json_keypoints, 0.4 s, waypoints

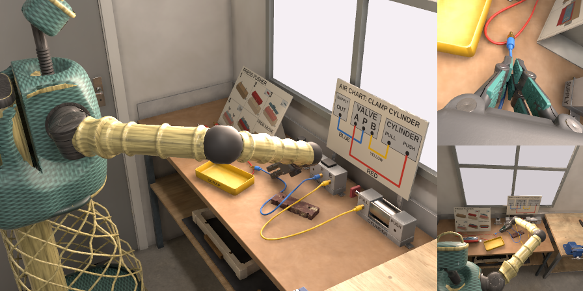R 778 -297 37, -21 73 -65, 96 27 0, 5. Camera -91 -1729 1109, 35 79 -49, 90 -43 -5
{"arm": {"points": [803.2, -384.3, 114.6, 765.8, -300.1, 36.7, 790.1, -293.2, 36.6]}}

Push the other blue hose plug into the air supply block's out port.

{"arm": {"points": [797.4, -388.1, 116.5, 765.1, -301.7, 38.7, 790.8, -296.2, 38.6]}}
